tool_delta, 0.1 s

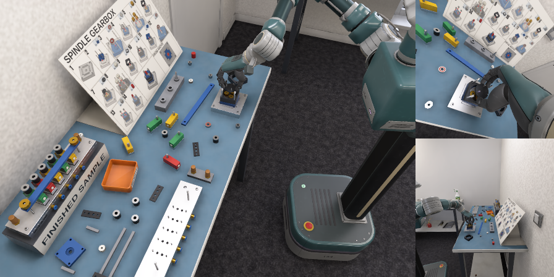R 84 820 871, 1 100 0, -90 1 43, 34, tips 15 23 124, 24 72 125, 6 72 125, -10 43 56, -22 42 51. Base. Camera 915, 0 79 61, 100 0 0

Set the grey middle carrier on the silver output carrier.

R500500510500500500486t500510498i499495499m500495499r500499500l500500500 B500500500
